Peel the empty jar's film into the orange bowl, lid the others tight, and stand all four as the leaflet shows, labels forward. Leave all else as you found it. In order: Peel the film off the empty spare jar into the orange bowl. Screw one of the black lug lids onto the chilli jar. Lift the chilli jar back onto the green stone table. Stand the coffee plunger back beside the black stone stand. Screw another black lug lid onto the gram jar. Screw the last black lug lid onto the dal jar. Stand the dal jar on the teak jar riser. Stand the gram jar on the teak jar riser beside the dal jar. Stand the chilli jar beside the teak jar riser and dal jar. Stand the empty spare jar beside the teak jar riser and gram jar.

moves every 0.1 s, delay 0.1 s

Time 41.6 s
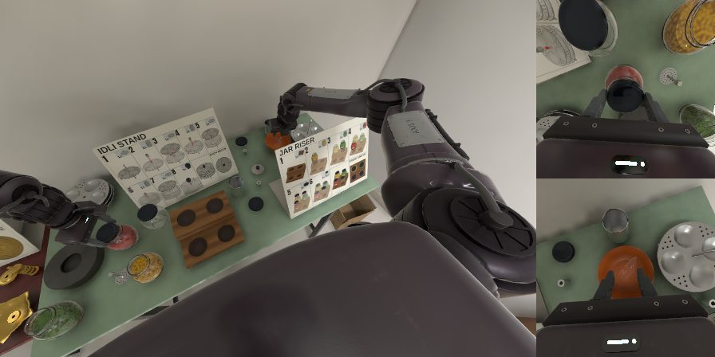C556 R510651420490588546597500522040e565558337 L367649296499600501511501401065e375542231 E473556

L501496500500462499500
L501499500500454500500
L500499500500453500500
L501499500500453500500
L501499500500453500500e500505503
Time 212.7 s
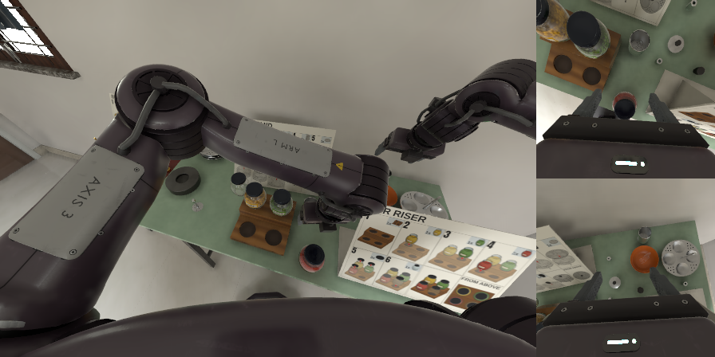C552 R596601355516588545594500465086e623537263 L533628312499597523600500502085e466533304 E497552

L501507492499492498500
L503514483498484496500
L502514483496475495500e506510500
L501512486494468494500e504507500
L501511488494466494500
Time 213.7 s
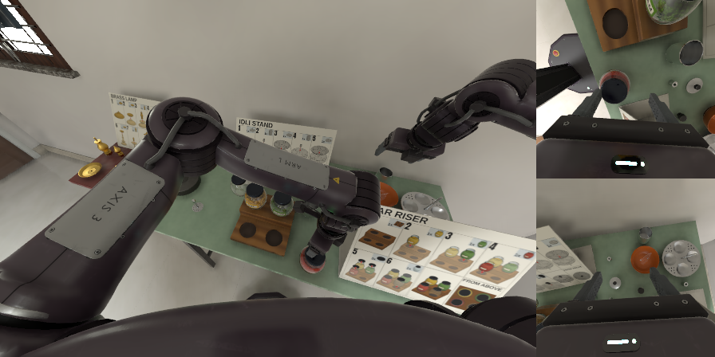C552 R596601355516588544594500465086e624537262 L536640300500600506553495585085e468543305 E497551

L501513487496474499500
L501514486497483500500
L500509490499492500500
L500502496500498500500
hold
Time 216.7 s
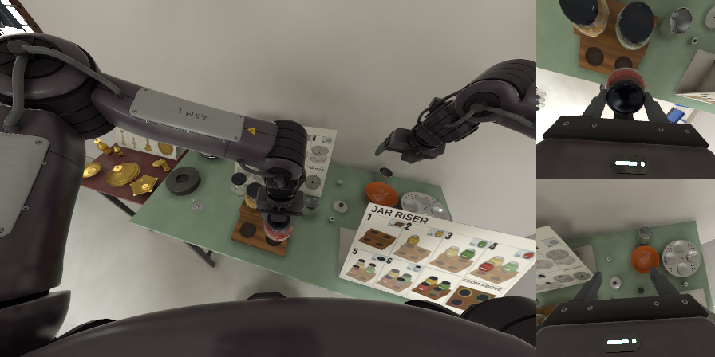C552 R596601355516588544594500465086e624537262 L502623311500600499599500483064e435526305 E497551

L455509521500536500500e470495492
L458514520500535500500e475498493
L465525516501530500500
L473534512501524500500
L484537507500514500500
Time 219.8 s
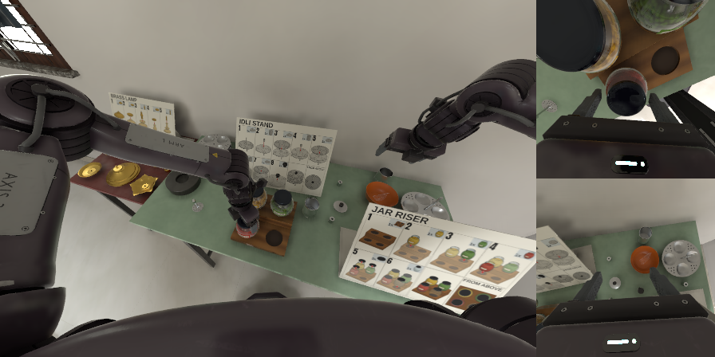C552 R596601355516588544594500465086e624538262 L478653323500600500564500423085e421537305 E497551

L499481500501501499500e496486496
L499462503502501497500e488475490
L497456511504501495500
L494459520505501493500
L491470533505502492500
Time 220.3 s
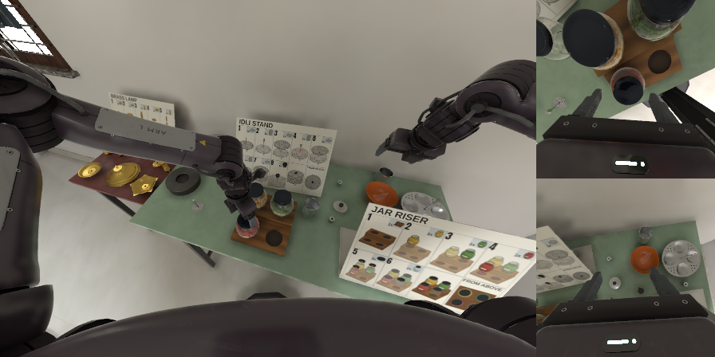C552 R596601355516588544594500465086e624538262 L477640326504600504563500422085e415529301 E497552

L488483544505502492500
L487493548505501493500
L487498549506501493500
L486502549506502493500e492517502
L486505547506502493500e495521504
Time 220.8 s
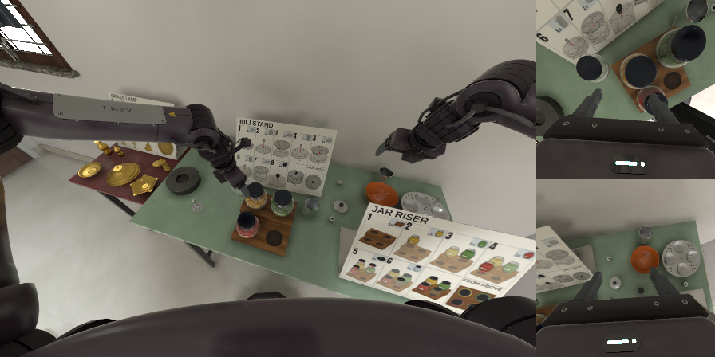C552 R597601355516588544594500465086e624538262 L471631349519597513560499420085e406528297 E497552

L486514543506501493500e501522507
L489523538505501494500
L493531524
L497532510502500499500
L499520502e503518504
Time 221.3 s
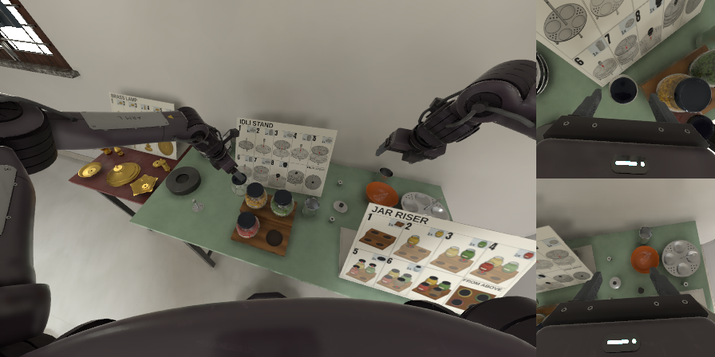C552 R597601355516588544594500465086e625538262 L465641371529593520558499418085e407540301 E497552

hold
hold
hold
L503509499
L506519500
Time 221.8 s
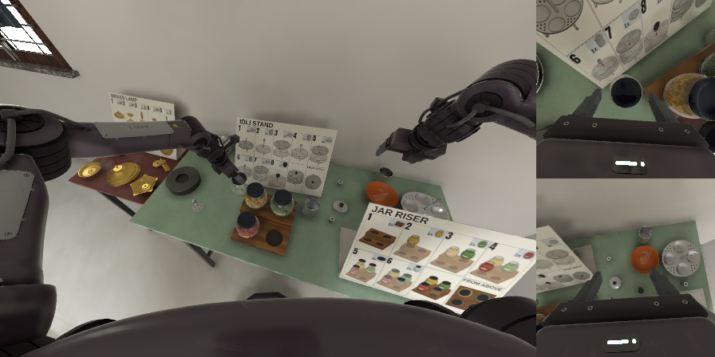C552 R597601355516588544594500465086e625538262 L465646372530593522558500419085e407544301 E497552

L504521499
L500517499
L499509498
hold
L499499498
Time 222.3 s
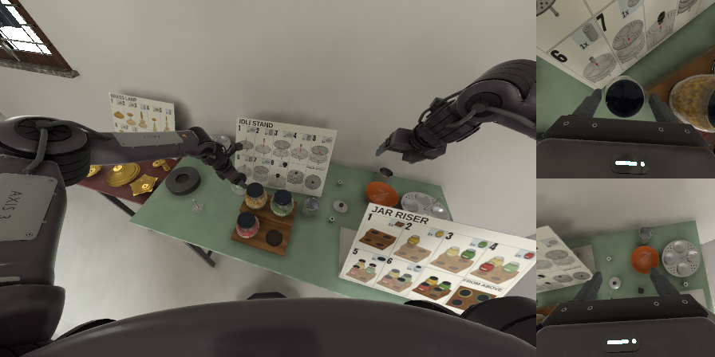C552 R597601355516588544594500465086e624538261 L467655372530593521558500419085e410550303 E497552

L499500499500500500460
L499500499500500500460
L499499499500500500460
L499499499500500500460
L499499499500500500460
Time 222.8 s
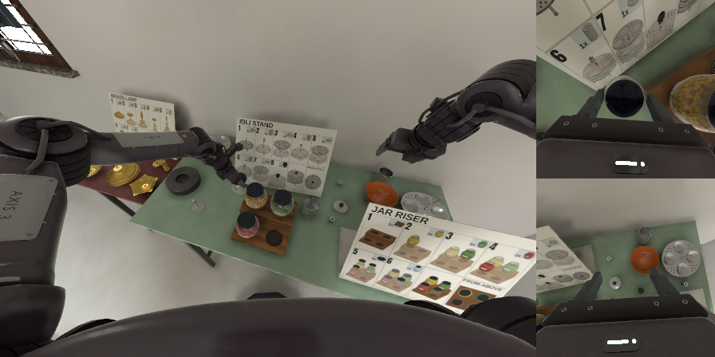C552 R597601355516588544594500465086e624538262 L467655372530593521558500418076e410550303 E497552

L499499498500500500490
L499496498500499500490
L499481498500497500490
L499463500500495500500
L499452500499492500500
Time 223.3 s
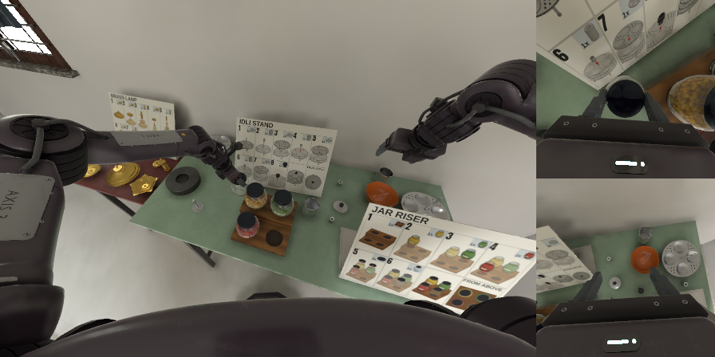C552 R597601355516588544594500465086e625538261 L467652372529593522560500420065e409548302 E497552

L499448499498489501500
L498447499498487501500
L499448498499487501500
L502450494499487501500
L506452488499487501500e503476494
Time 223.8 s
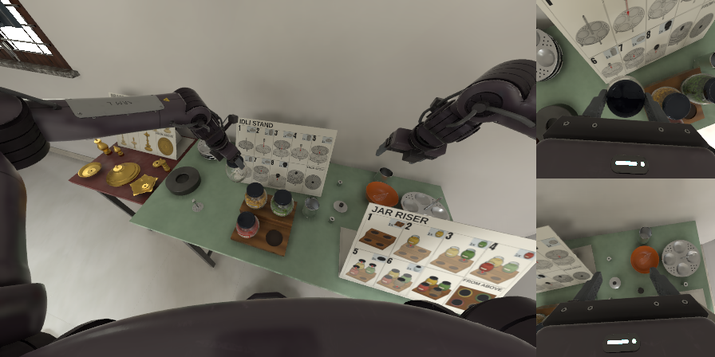C552 R597601355516588544594500465086e625538261 L466625372522594525575500434065e406534299 E497552

L513462477499487500500e503479494
L521473467500487500500
L524485461500487501500
L526494458500488501500
L526499458500488500500
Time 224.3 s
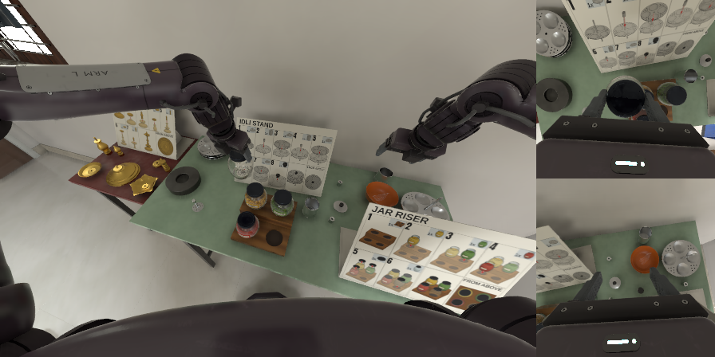C552 R597601355516588544594500465086e625538262 L475607359514595529589500455065e407524295 E497552

L526500458500487500500
L526501457500487500500e523494508
L527500457500487500500e528491508
L527500457501487499500e535485505
L526504458501487499500e542478500
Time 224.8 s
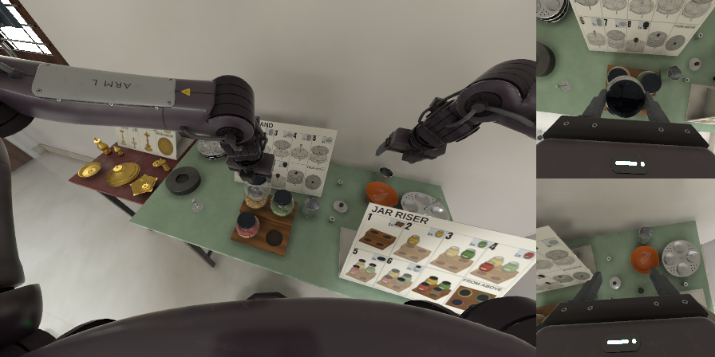C552 R597601355516588544594500465086e624538262 L491607336506595532598501478065e417521299 E497552

R499499498 L523514461501487500500e546484501
L519524466501487500500e546501507
L513536477502487499500e540516512
L507545487502489499500e534525513
L501548494501493499500e525529511
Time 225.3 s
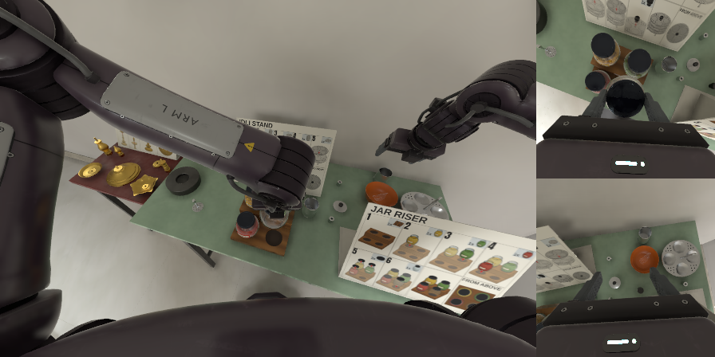C552 R596601355516588544594500465086e624538262 L502619318498593536600501503065e440518302 E497551

L499547497e517531510
L499542498e510534510
L499535498500500500500
L498520498
hold
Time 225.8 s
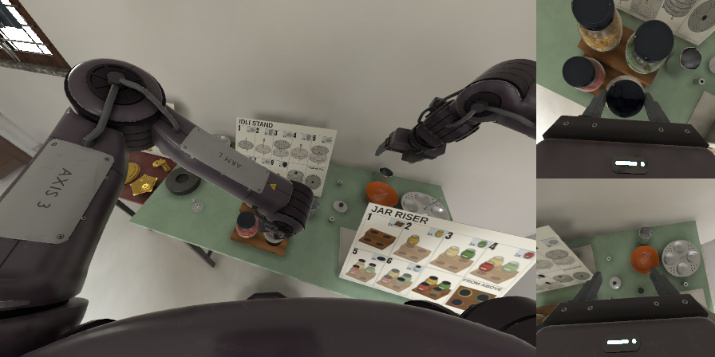C552 R596601355516588544594500465086e624538262 L503642316496593536600500510065e449534307 E497552

hold
hold
hold
hold
L498505497
L497511495
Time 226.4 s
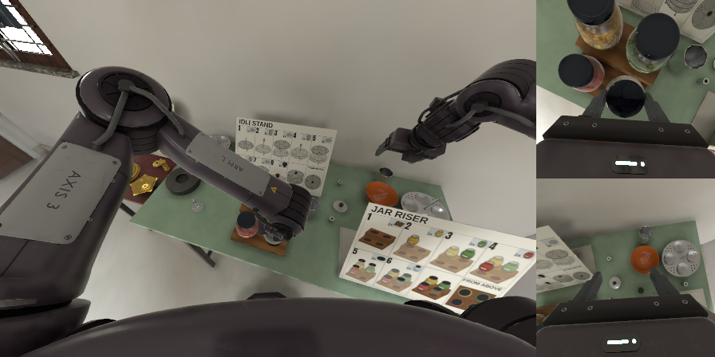C552 R596601355516588544594500465086e624538262 L503645316496593536600500510065e450535308 E497552

L498511496
L498508498
L499507498
L499506498500500500521
L499506497
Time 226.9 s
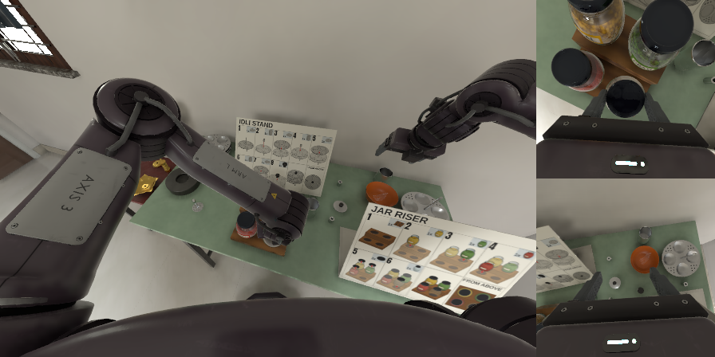C552 R596601355516588544594500465086e624538262 L502650315496593537599500510065e451539308 E497552

L499506497
hold
hold
L499499499
hold
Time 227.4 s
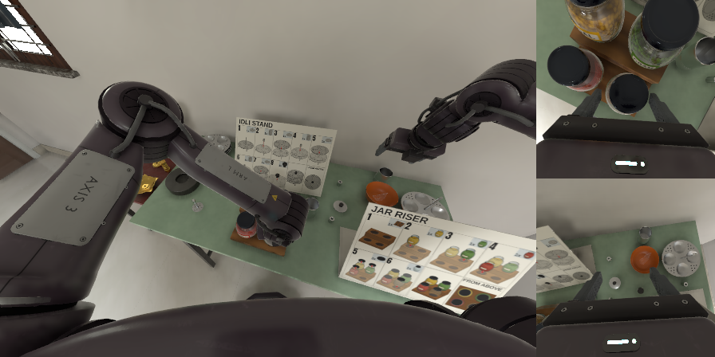C552 R596601355516588544594500465086e624538262 L502652315496593536600500510086e451540308 E497552

hold
hold
hold
L501498504495500503500
L503496507490500506460
L502496505493500504460
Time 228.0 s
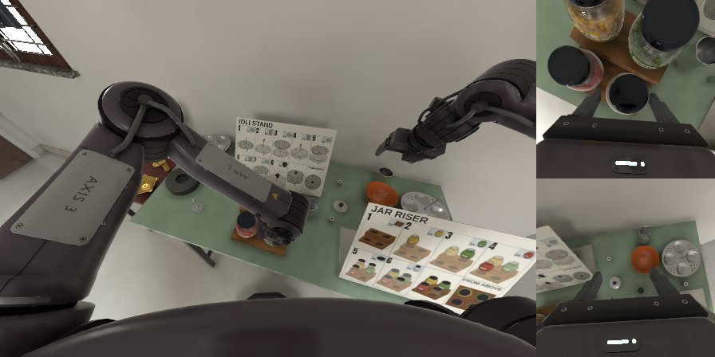C552 R596601355516588544594500465086e624538262 L503652316494594533599503510086e451540308 E497552

L500498500498500501460
hold
L499499499500500500460
L499499499500500500460
L499499499501500500490
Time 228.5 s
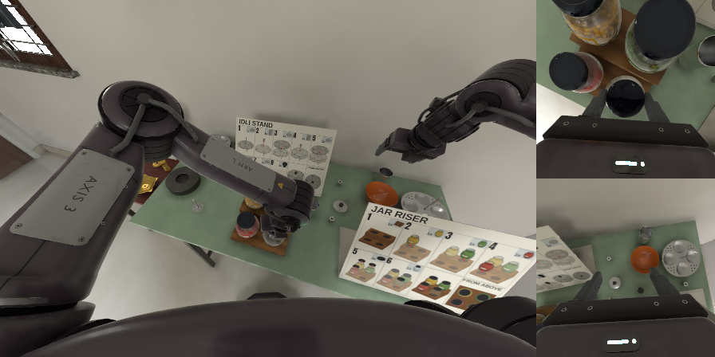C552 R596601355516588544594500465086e624538262 L503651317491596527599507510065e452540308 E497552

L499495498502500499490
L499492498503500498490
L498493497506500496500
L497495497508500495500
L498496497505500497500
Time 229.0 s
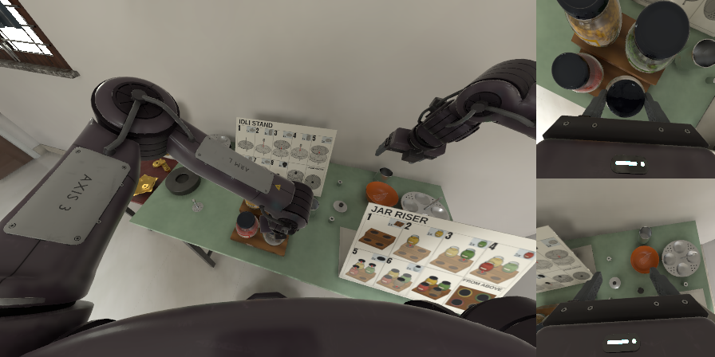C552 R596601355516588544594500465086e624538262 L503649317493595531599504510065e450538308 E497552

hold
L500499499
hold
hold
hold
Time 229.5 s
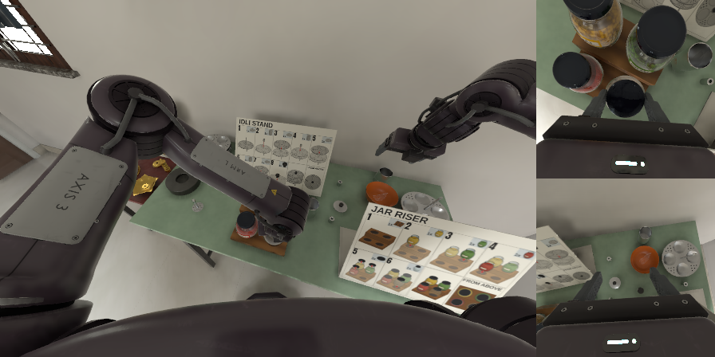C552 R596601355516588544594500465086e624538262 L503648316496593536600500510065e450538308 E497552

hold
hold
R499498498
L499499498
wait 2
L499499499
hold
L499503499
L499506499501500500500
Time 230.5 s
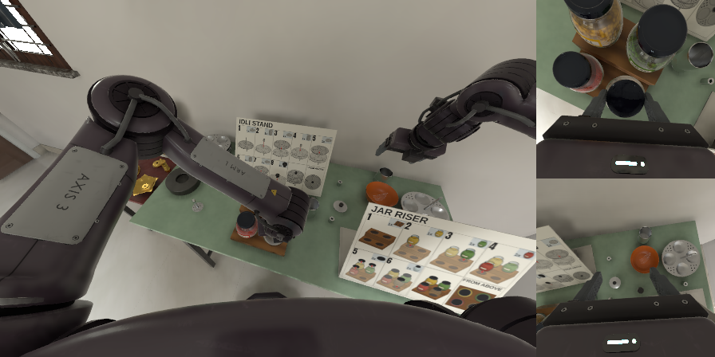C552 R596601355516588544594500465086e624538262 L503648316496593536600500510065e450538308 E497552

L499506499
L499506499500500500521
hold
L499501499
hold
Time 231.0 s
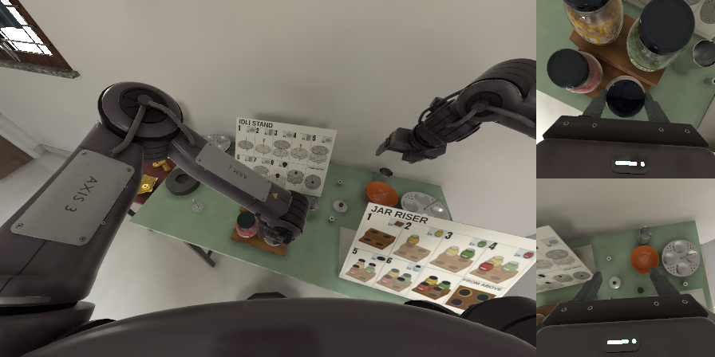C552 R596601355516588544594500465086e624538262 L503652316496593537600500510065e451540309 E497552

hold
hold
hold
hold
R499499499500500500524 L494482501501501499500e493484498
R499499499 L489466503501503499524e480473497
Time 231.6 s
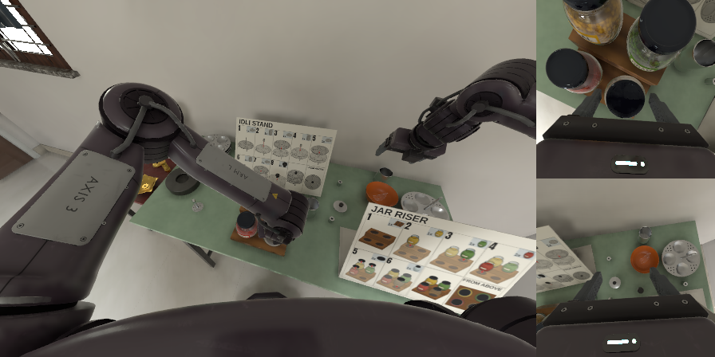C552 R596601355516588544594500465086e624538262 L503652316496593536600500510086e451541308 E497552

L480462507500505500500e468470495
L470465511500507500500e457472492
L464470515501508500500
L461474516501508500500
L460476516501508500500
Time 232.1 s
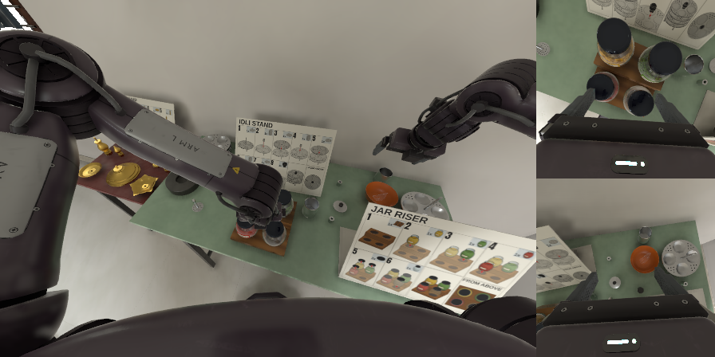C552 R596601355516588544594500465102e624538262 L492635321500593538600500501109e431525304 E497552

L460477516502508500500
L460477516502508500500e449489471
L460477516501508500500
L465479514501506500500e456505472
L471483511e466511478
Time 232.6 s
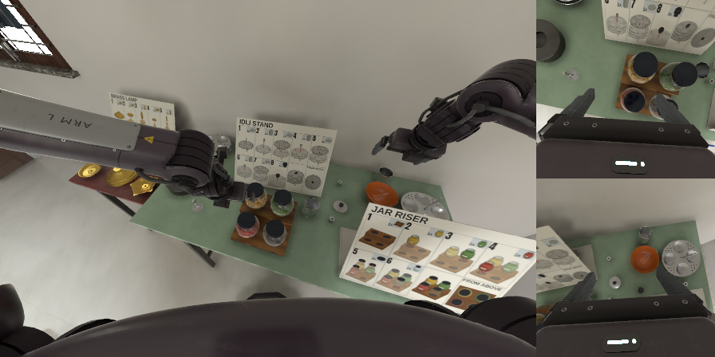C552 R597601355516588544594500466110e624538262 L469621331507591540599500483110e402518289 E497551

L482491506
hold
hold
hold
hold
